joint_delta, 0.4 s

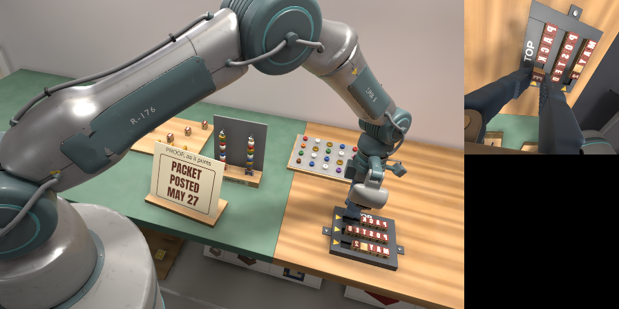R joints 65 60 74 -7 52 -133, 282 -596 59, -13 5 -99, -95 28 14, 19. Torso joints 294. Base. Camera -249 -298 686, 76 0 -65, 2 -100 2

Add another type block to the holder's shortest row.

R501524483490501505496 B500500500
